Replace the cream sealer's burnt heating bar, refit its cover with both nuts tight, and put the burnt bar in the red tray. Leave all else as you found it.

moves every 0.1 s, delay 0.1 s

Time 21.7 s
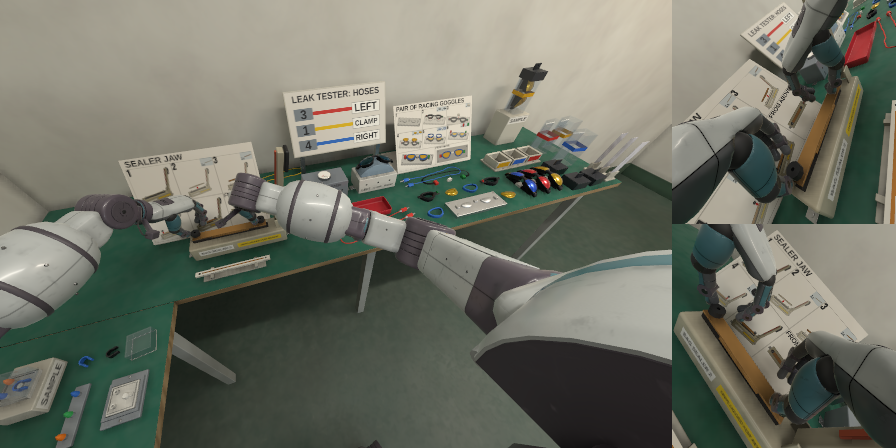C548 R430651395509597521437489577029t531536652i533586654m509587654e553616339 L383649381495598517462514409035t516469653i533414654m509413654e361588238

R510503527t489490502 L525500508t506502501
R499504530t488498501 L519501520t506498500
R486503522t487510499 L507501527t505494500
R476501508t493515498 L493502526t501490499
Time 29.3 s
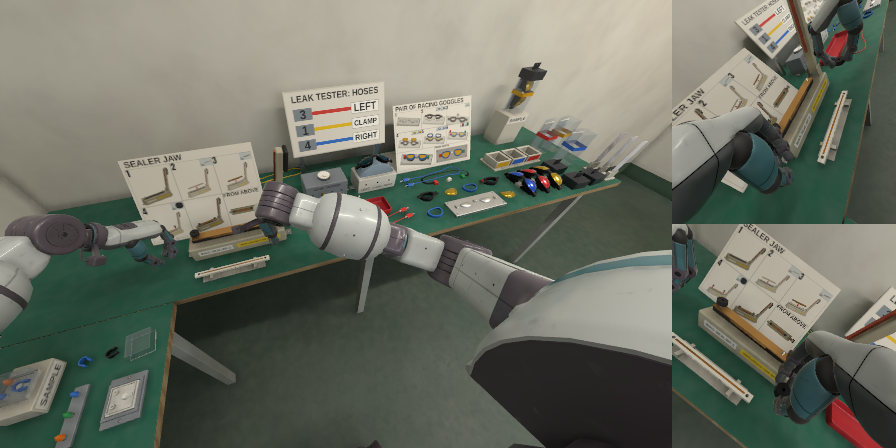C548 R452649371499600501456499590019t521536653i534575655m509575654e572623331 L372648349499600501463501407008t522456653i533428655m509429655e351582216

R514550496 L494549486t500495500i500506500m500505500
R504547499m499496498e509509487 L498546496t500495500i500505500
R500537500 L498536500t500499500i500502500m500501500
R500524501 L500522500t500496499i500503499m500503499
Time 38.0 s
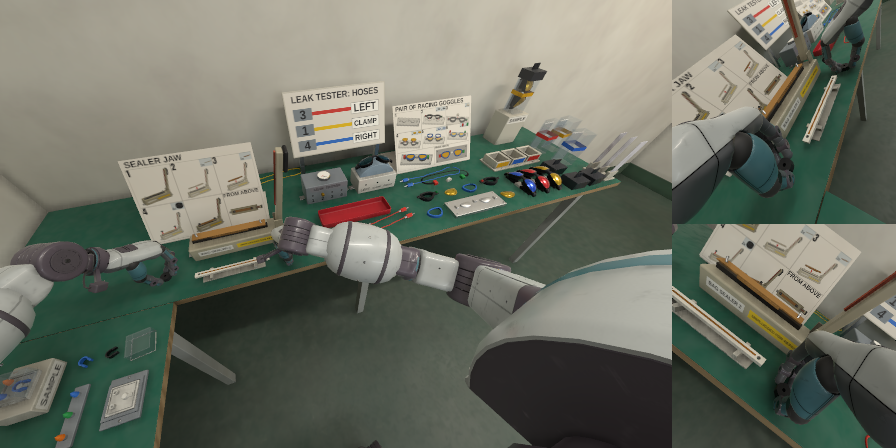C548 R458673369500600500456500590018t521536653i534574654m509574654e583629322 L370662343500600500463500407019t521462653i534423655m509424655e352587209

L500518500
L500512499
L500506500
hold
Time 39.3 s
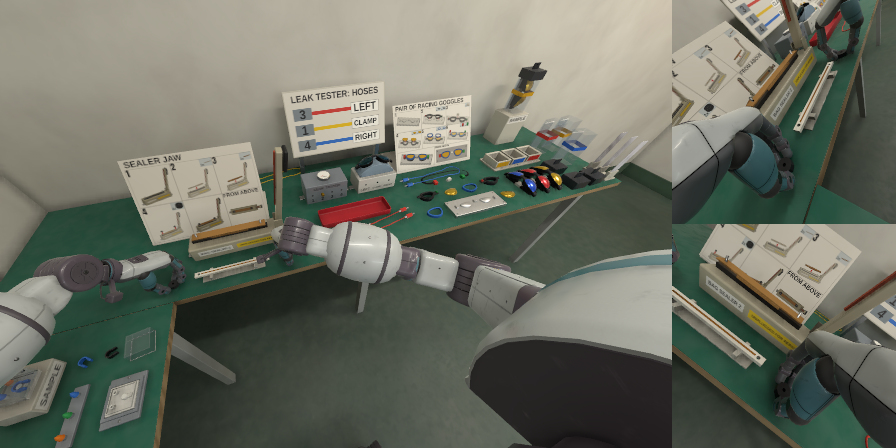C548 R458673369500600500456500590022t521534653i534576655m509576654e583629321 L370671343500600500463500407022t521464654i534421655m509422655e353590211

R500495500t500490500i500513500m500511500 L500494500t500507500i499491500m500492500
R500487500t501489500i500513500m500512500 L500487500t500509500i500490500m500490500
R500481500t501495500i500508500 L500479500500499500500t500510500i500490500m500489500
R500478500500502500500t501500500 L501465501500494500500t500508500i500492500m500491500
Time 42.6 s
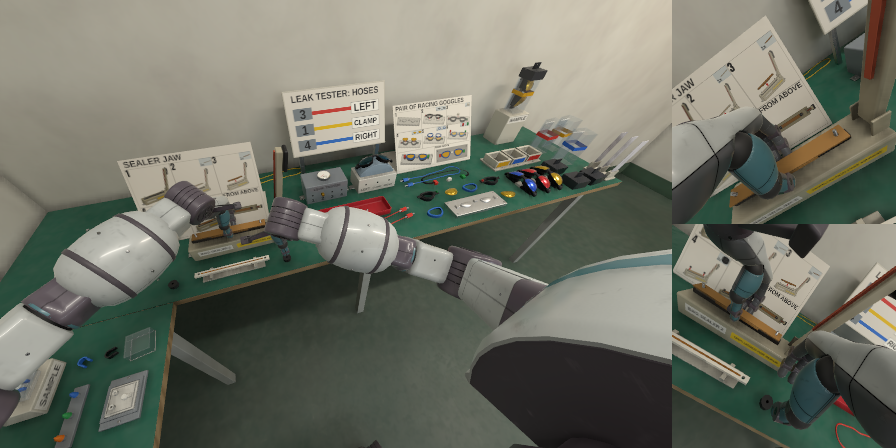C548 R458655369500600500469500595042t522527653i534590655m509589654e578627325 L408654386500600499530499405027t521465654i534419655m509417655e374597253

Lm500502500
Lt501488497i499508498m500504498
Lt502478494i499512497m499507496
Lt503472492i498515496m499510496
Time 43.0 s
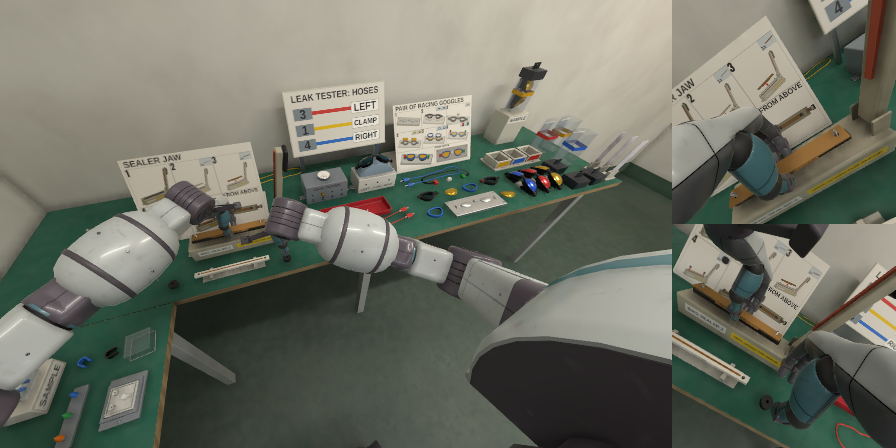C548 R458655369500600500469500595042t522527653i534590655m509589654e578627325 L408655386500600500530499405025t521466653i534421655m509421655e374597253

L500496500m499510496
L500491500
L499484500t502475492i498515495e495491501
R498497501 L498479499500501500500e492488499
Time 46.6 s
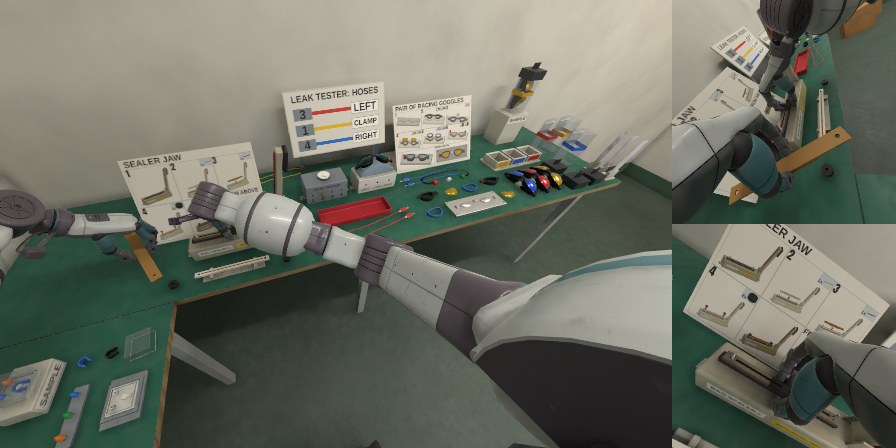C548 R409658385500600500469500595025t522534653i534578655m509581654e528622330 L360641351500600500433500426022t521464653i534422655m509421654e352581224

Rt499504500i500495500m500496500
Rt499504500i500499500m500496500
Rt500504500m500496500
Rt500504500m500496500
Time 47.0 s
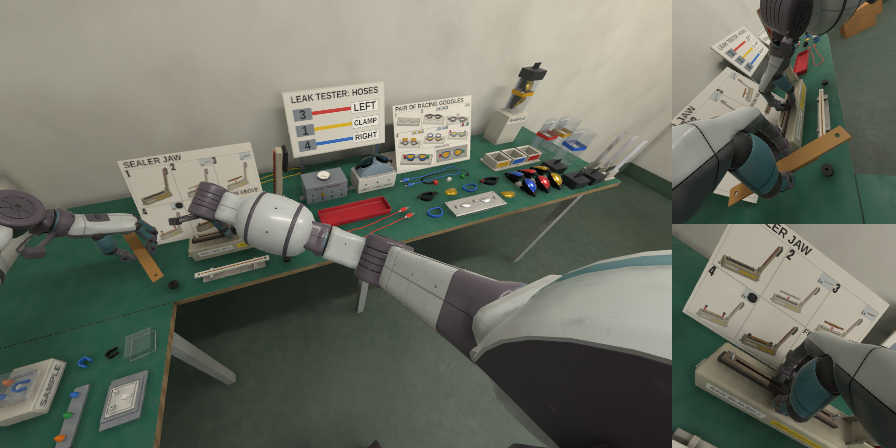C548 R409658385500600500469500595017t521538653i534576655m509577654e528622330 L360641351500600500433500426022t522464653i534422655m510421654e352581224

R500499500t500504500m500501500
R500496500t500504500
R500492499t500504500
R500486499t501507498i499495499m500494498
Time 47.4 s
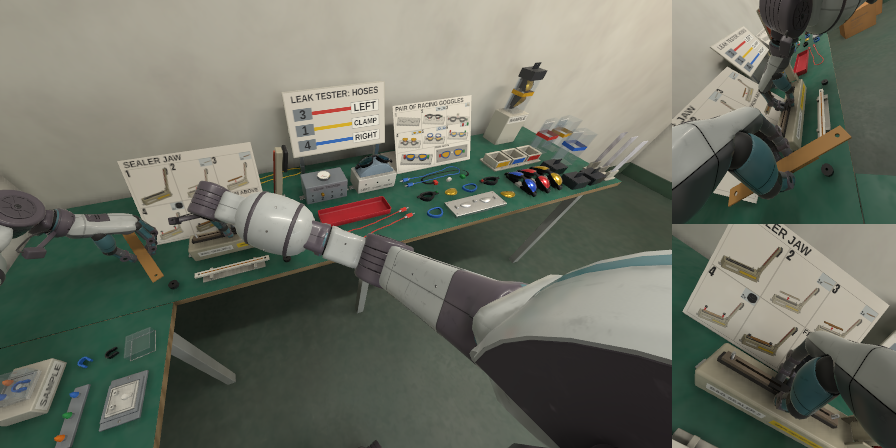C548 R409657385500600500469500595014t521542653i534577655m509577655e528622331 L360641351500600500433500426022t522464653i534422655m510421654e352581224

R500483500t501514495i498490497m500490497e499493507
R500480500t502521492i498487496m499487495
R502477499t502521492
R513466489501500500500t502522492i498488496
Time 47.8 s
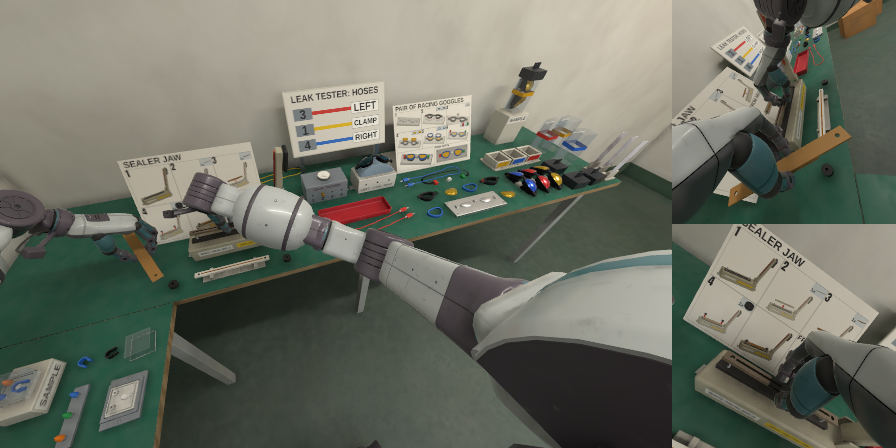C548 R409650385500600500469500595010t522544653i534575655m509574654e528620333 L360641351500600500433500426022t522464653i534422655m510421654e352581224

R528456478502500500500
R545460472502500501500e539503505
R557471474502500501500e551505504
R566486482502500500500e561507500
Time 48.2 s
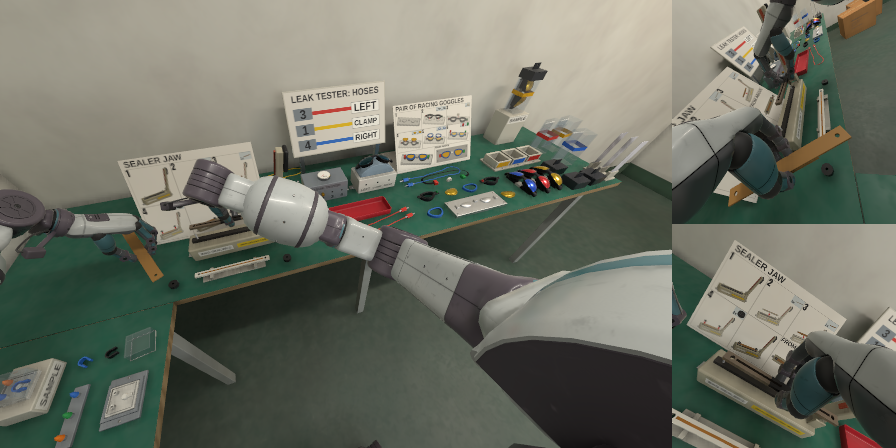C548 R421635377498600503469496595010t521544653i534574655m508575654e536620335 L360641351500600500433500426022t522464653i534422655m510421654e353581224

R570497491502500500500e567506496
R571504502502500500500e571502494
R570508510502500500500e573497492
R568512518e573492491
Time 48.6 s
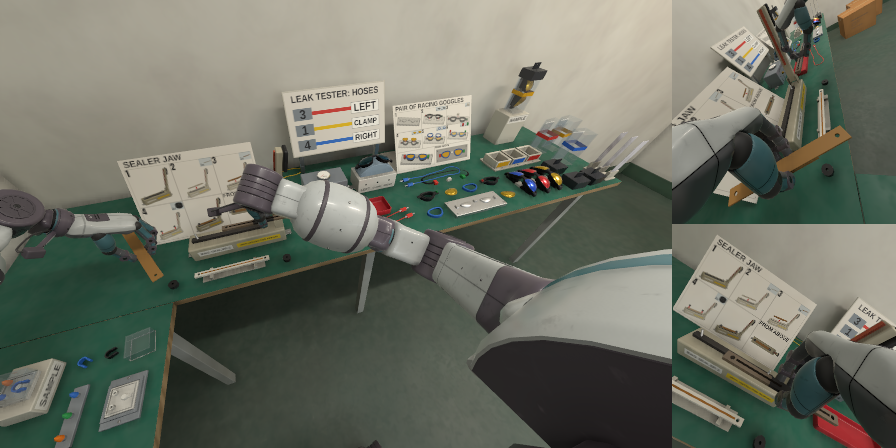C548 R449633375497600508469492595010t521544653i534574655m508575654e563622333 L360641351500600500433500426022t522464653i534422655m510421654e353581224

R566513524502500500500e571487490
R564514530502500500500e568483488
R562514533503500500500e564480487
R559513538503500501500e558476488
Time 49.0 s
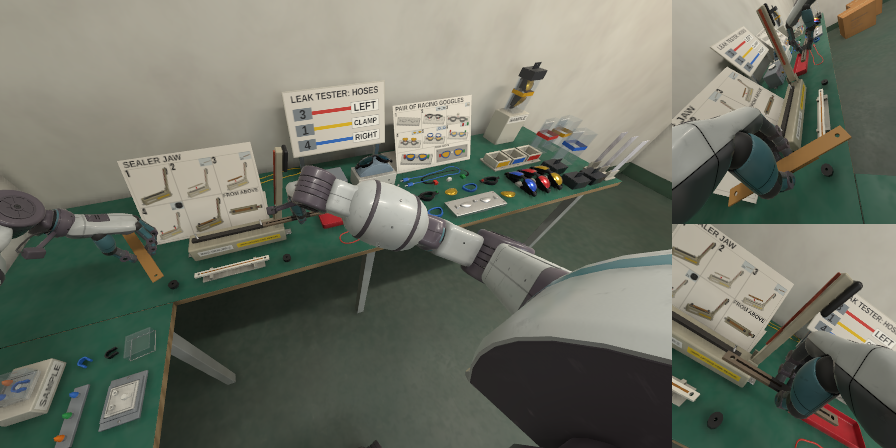C548 R478639387497599511469488594010t521544653i534574655m508575654e597615328 L360641351500600500433500426022t522464653i534422655m510421654e352581224

R556515540502500501500e553476488
R554515543502500501500e545476489
R552516546503500501500e539476490
R550519547503500501500e532479491
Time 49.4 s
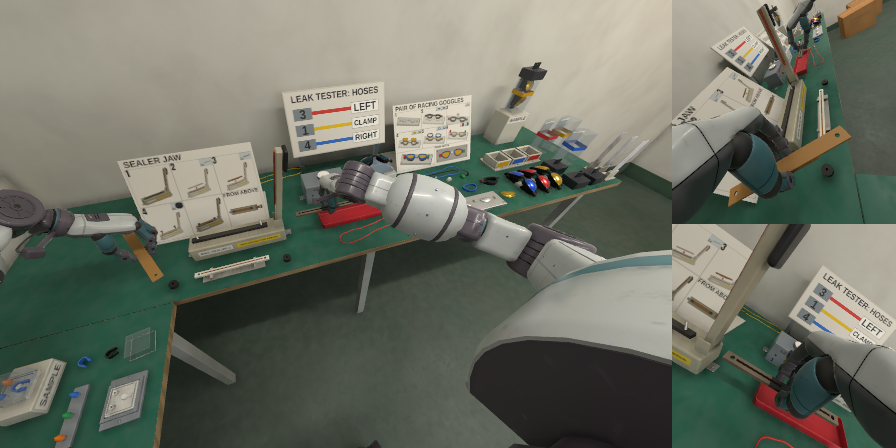C548 R497644402496599514469486594010t521544653i534574655m508575654e612608325 L360641351500600500433500426022t522464653i534422655m510421654e352581224

R546521547503500501500e524483493
R538523542503500501500e516490494
R530526534503500501500e508497495
R520529523e502505494
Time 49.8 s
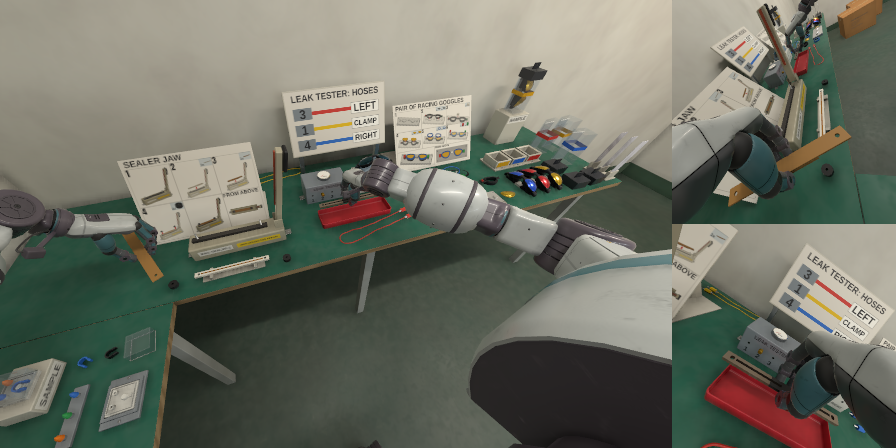C548 R516654421494598517468482593010t521544653i534574655m508575654e623601322 L360641351500600500433500426022t522464653i534422655m510421654e352581224

R512528515502500501500e499508494
R505519507e498507496
R501509502e499504498
Re500502499
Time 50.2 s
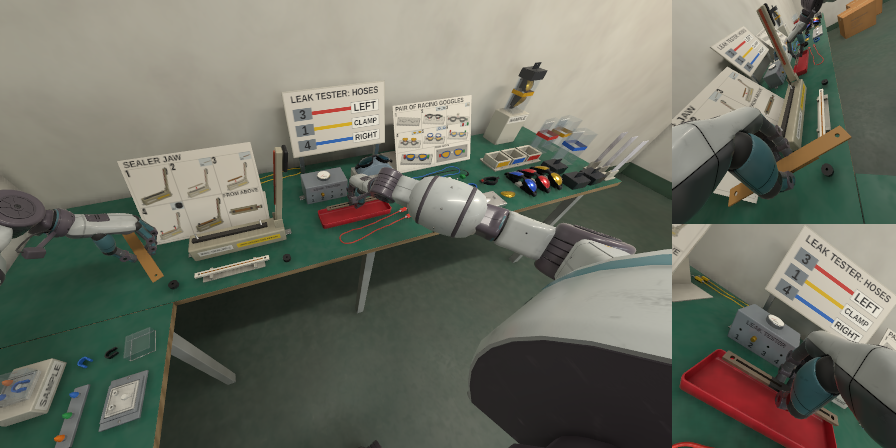C548 R519662425493598519468480593010t521544653i534574655m508575654e623603320 L360641351500600500433500426022t522464653i534422655m510421654e352581224

hold
hold
R500508497501501500500 Lt503474492i497515495m499510496
R500516494501502500500
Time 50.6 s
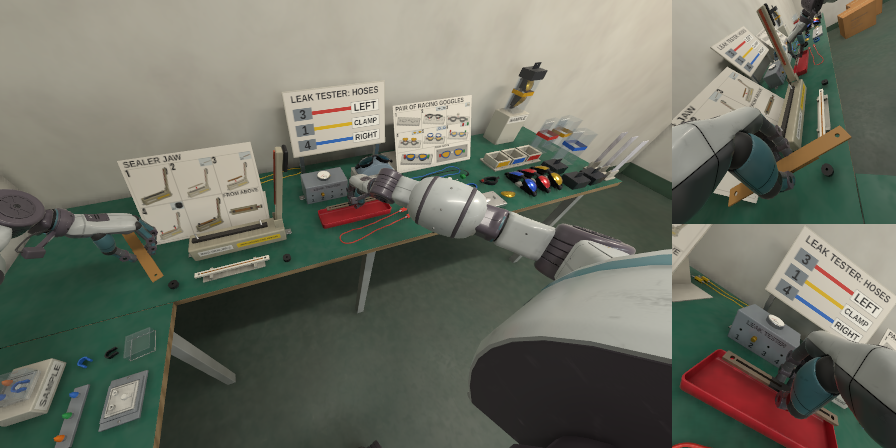C548 R519662425493598520469479593010t521544653i534574655m508575654e623603320 L360641351500600500433500426022t522464653i534422655m510421654e352581224

R499522494
R500519498
R500516500
R500511500
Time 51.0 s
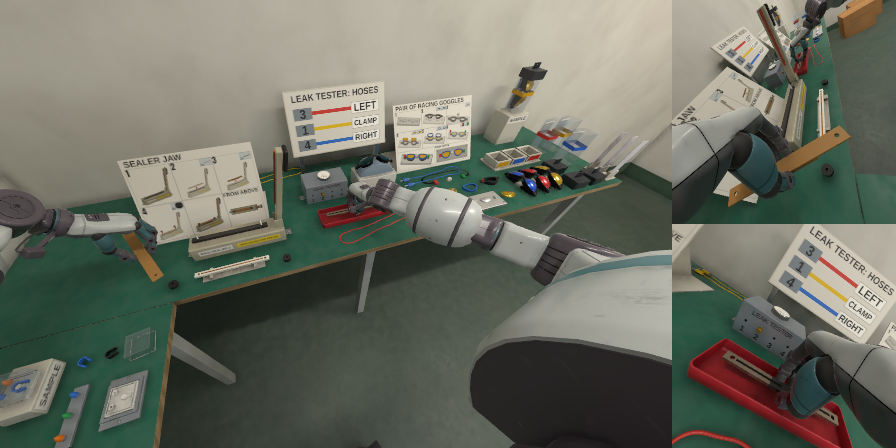C548 R519670423494598520470479593010t521544653i534574655m508575654e621607318 L360641351500600500433500426022t522464653i533422655m510421654e352581224

R500505500
hold
hold
hold
hold
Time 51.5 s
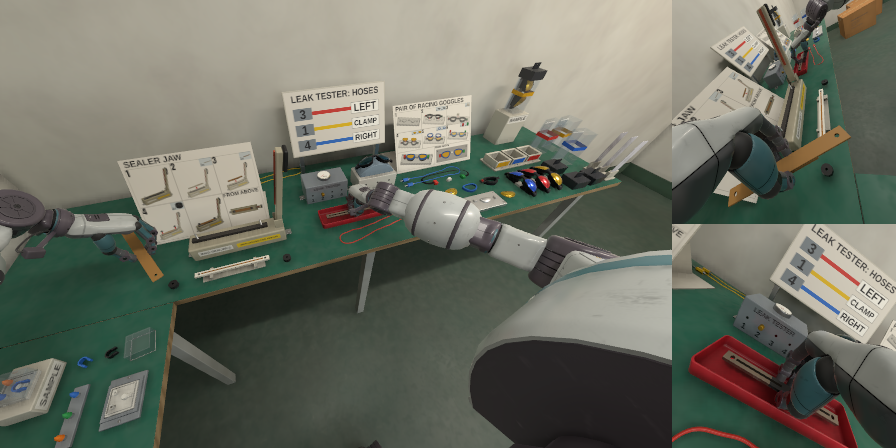C548 R519671423493598520470479593010t521544653i534575655m508575654e621608317 L360641351500600500433500426022t522464653i533422655m510421654e352581224

R500503500t501511497i499494498m500494498
Rt499500500i500499500m500499500
Rt500499500i500501500m500501500
hold
Rt500499500i500501499m500500499
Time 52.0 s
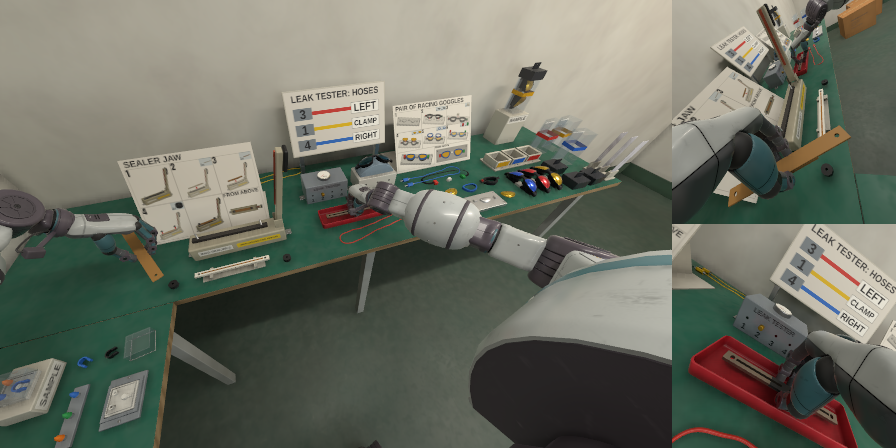C548 R519671424493598520470479593013t521544653i534577655m508577655e621608318 L360641351500600500433500426022t522464653i533422655m510421654e352581224

Rt500498500m500500499
R501501500t500493500i500504499m500504499
R501497500t500487501i499508500m500509500
R500488500t501480501i499512500m500513500
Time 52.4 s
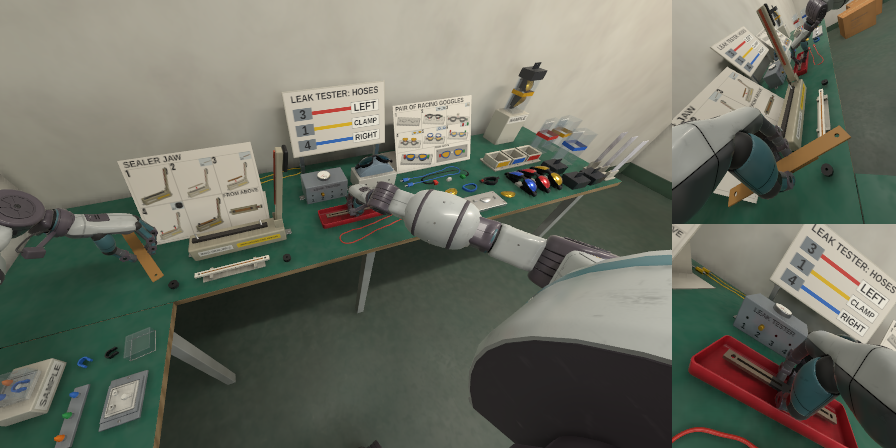C548 R519671424494598520470479593016t521542652i534579654m508579654e621608318 L360641351500600500433500426022t522464653i533422655m510421654e352581224

R497479497t501479501m500514500e505489505
R480475483499500500500t501483500i500505500m501508500
R461477468497500499500t500488499i501501500m501500500
R448483458496499499500t500499500
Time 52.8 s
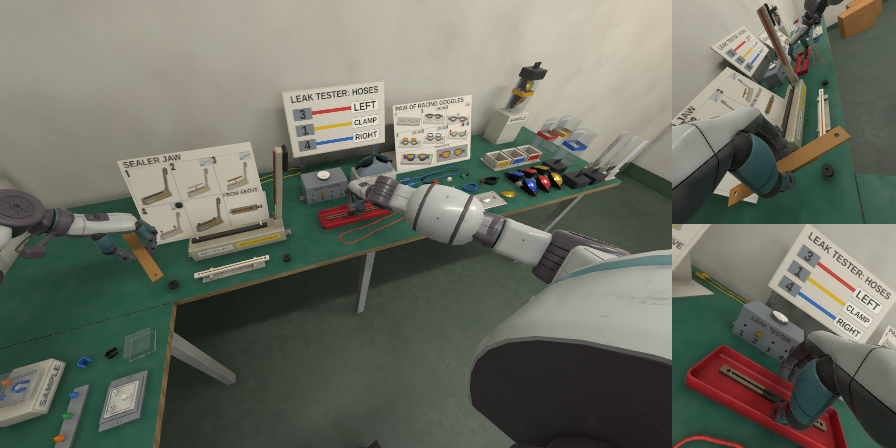C548 R516664421494598520470479593049t522522653i533590654m509593654e621606319 L360641351500600500433500426022t522464653i533422655m510421654e352580224

R445484457497499498500t500506500m500497500e471520506
R445487456497500498500t500509501m500498500e468521507
R446487456497500499500e464522507
R447488455496500499500e461523505
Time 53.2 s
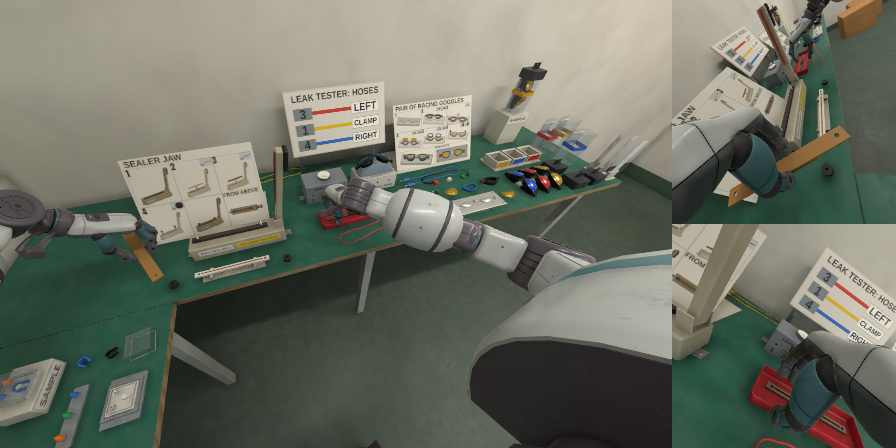C548 R496658404495599516469483594046t522523653i534590654m509590654e611613321 L360641351500600500433500426022t522464653i533422655m510421654e353581224

R447487455496500499500e457522505
R447488455496500499500e453521505
R446490457496499498500e449521505
R442492464497499498500e442519506
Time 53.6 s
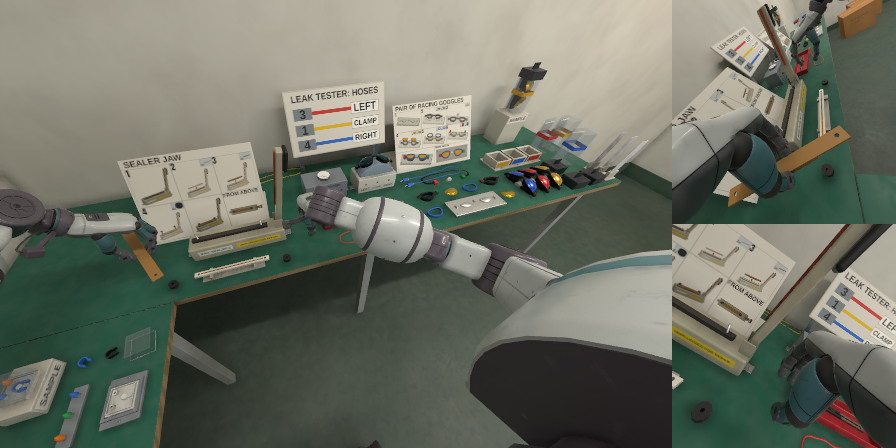C548 R472653384496599510469489595042t522526653i534590654m509589654e589625323 L360641351500600500433500426022t522464653i533422655m510421654e352581224

R437494472497500499500e435517506
R434499475496500499500e432514504
R434502476496500499500e431511502
R435505475497500499500e434508498
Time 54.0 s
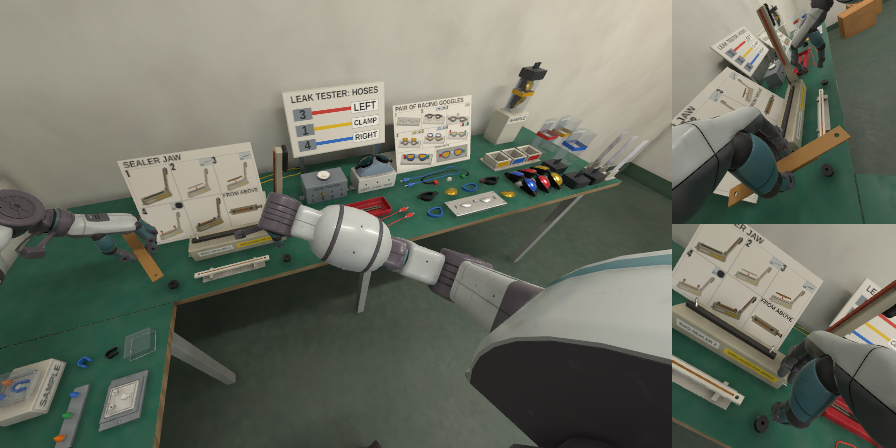C548 R450651373498600506469493595042t522526653i534590654m509589654e569629325 L360641351500600500433500426022t522464653i533422655m510421654e352581224

R437509475497500499500e437507494
R444513476498499499500e446505491
R454518480498499499500e458505490
R468523486e473506489
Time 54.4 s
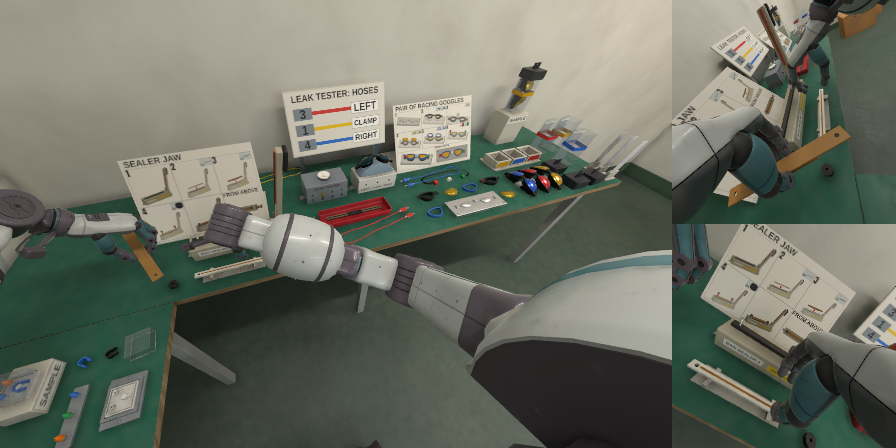C548 R425654363500600502469498595042t522527653i534590654m509589654e544632323 L360641351500600500433500426022t522464653i533422655m510421654e353581224

R481525491499500500500e485506490
R492518496
hold
R500501500500500501500
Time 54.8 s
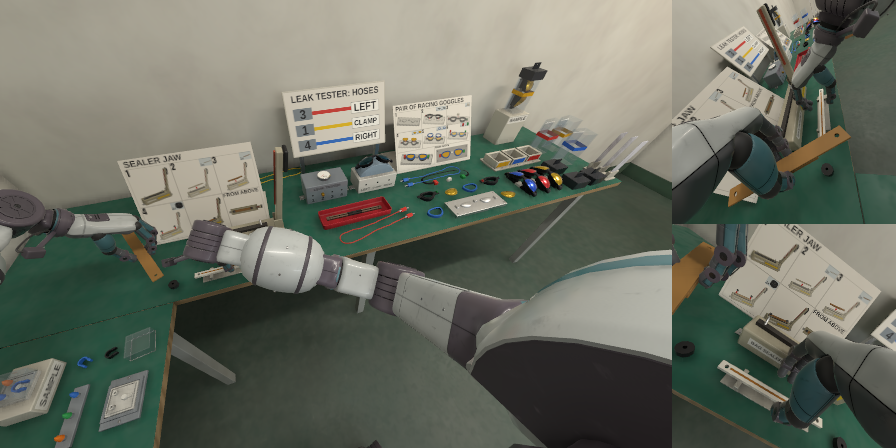C548 R415663358501600500468500595042t522527653i534590654m509589654e536634319 L360641351500600500433500426022t522464653i533422655m510421654e353581224

hold
hold
R499509500t499503500i500497500m500497500
R498517500500501500500t499504500i500496500m500495500
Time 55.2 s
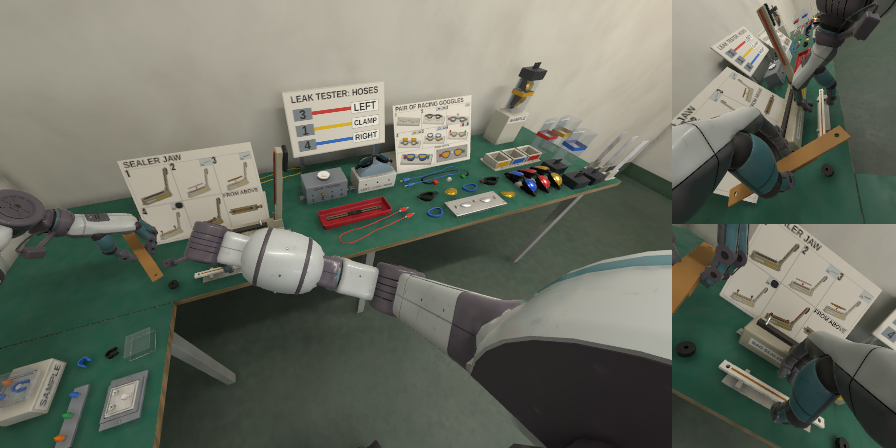C548 R415663358500600500468500595042t522527653i534590654m509589654e536634319 L360641351500600500433500426022t522464653i533422655m510421654e352581224

R499520500t500505500
R499515501t500505500i500496500m500495500
R500512500t500505500i500496500m500495500
R500508499t500505500i500496500
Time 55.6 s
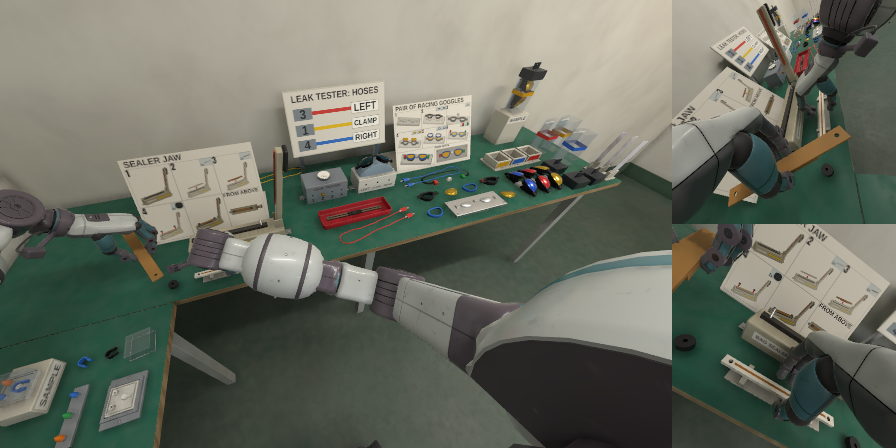C548 R415670359500600500469500595033t521531653i534585654m509584654e536636317 L360641351500600500433500426022t522464653i533422655m510421654e353581224

R500504500t500505500i500496500m500495500
Rt500505500i500496500m500495500
Rt500505500i500496500m500495500
Rt500505500i500496500m500495500
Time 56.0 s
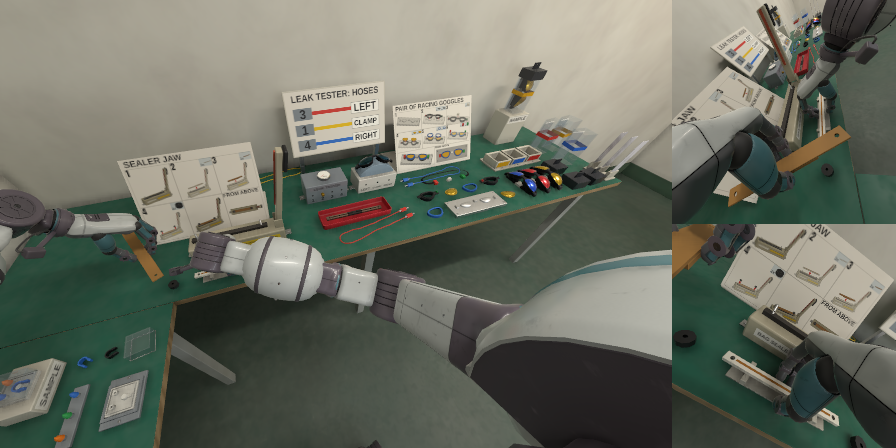C548 R415672358500600500469500595021t522537653i534580654m509578654e536636316 L360641351500600500433500426022t522464653i533422655m510421654e352581224

Rt500505500i500496500m500495500
Rt500505500i500496500m499500500
Rt500500499i500496500
Ri500496500m500501499
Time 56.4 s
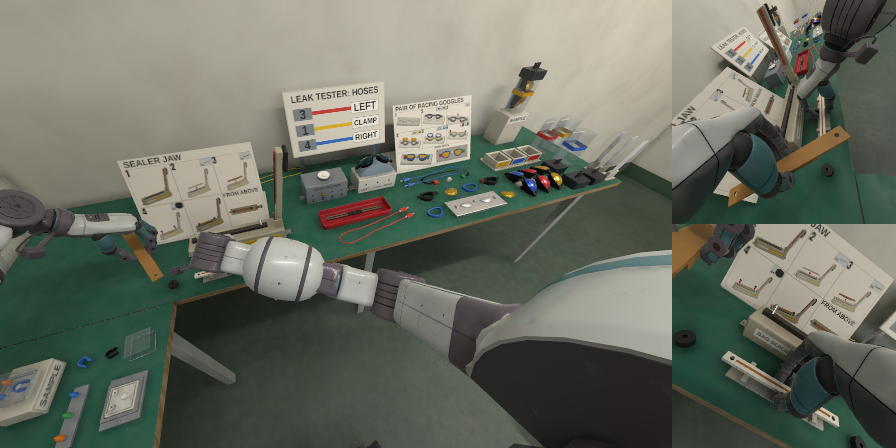C548 R415672358500600500469500595013t522541654i534576654m509575655e536636316 L360641351500600500433500426022t522464653i533422655m510421654e352581224

R500497500t500507498i499499500m500496499
R500493500t501517495i498496498m500492497
R500486500t502525492i498492497m499489496e500496506 Lt502474492i499515496m499509497
R500479500t502525492i498489496m499488495e498494508
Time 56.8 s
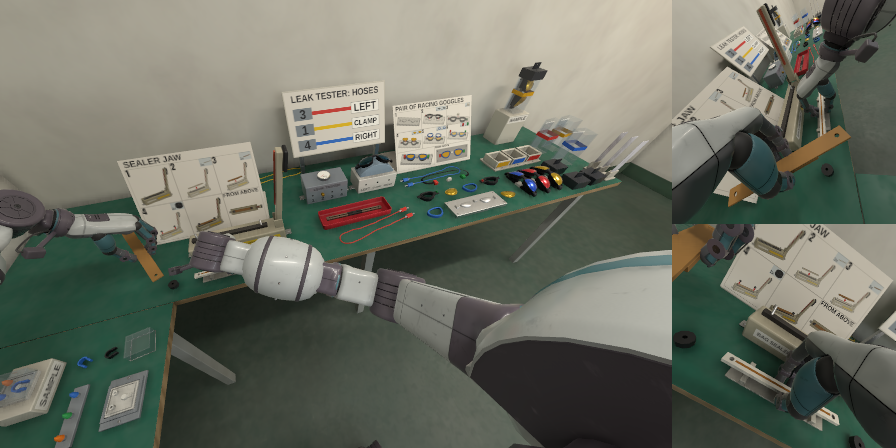C548 R415671358500600500469500595012t522542653i534575655m509574654e536636316 L360641351500600500433500426022t522464653i533422655m510421654e352581224

R500465502t502523492e495491511
R499455505e491487513
R496453516e488483517
R493461528e486480519
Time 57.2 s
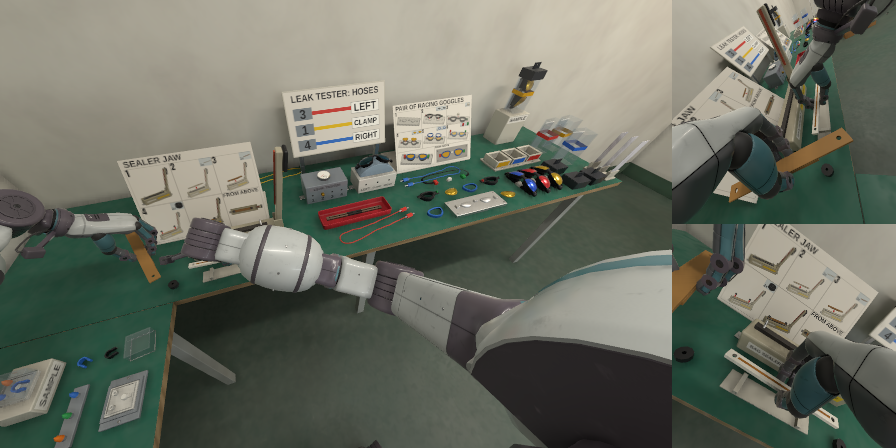C548 R415656360500600501469499595010t522544653i533575655m509574654e533631322 L360641351500600500433500426022t520464653i535422655m509420655e352581224

R491475541e486480519
R490488548e487481517
R490501549e489484514
R490506544 Lt505474492m499511496
